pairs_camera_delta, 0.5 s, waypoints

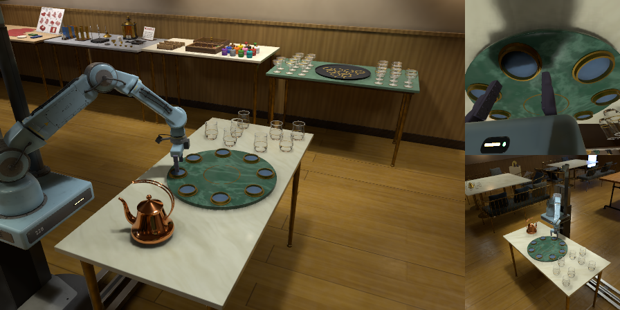R -221 20 1576, 2 87 49, 7 -49 87, 72. Base. Camera 827, 0 -88 -47

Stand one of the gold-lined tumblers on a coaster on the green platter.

position x=+46 y=-80 z=-30 rotation rx=+7.9 ry=-19.8 rz=-25.7
